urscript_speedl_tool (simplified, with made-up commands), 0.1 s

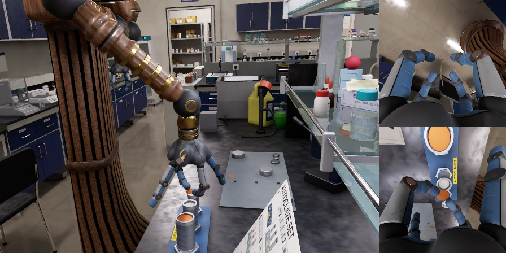R -16 467 889, 0 100 0, -53 0 85, 27, tips 0 -23 162, 132 0 169, 0 24 162, -122 0 174. L -484 322 2149, 0 100 0, 92 0 -38, 60, tips 0 40 179, 39 0 178, 0 -39 178, -39 0 178. Base. Camera 606, -1 27 96, 100 4 0

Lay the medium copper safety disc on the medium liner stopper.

right: speedl(in_tool([0.026, -0.024, 0.070, 0.00, 0.00, 0.00]), a=5)
right: rq_move(239)
right: set_thumb([0.000, 0.000, 0.000])
right: set_index([0.000, 0.000, 0.000])
right: set_middle([0.000, 0.000, 0.000])
right: set_ring([0.000, 0.000, 0.000])
left: speedl(in_tool([0.000, 0.000, 0.000, 0.00, 0.00, 0.00]), a=5)
left: rq_move(177)
left: set_thumb([0.000, 0.000, 0.000])
left: set_index([0.000, 0.000, 0.000])
left: set_middle([0.000, 0.000, 0.000])
left: set_ring([0.000, 0.000, 0.000])
set_base([0.000, 0.000, 0.00])
